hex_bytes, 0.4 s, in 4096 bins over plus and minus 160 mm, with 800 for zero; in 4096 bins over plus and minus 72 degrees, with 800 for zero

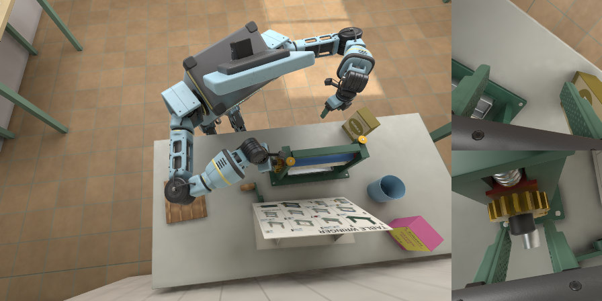R 181 927 311, 47 88 5, 11 0 -99, 38. L 466 887 548, 0 100 0, 88 0 47, 80. Base. Camera 1962, -2 93 38, 100 2 0

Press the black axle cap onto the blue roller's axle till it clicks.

82C7FB7DA80082B800A88800800800800800800466800800800
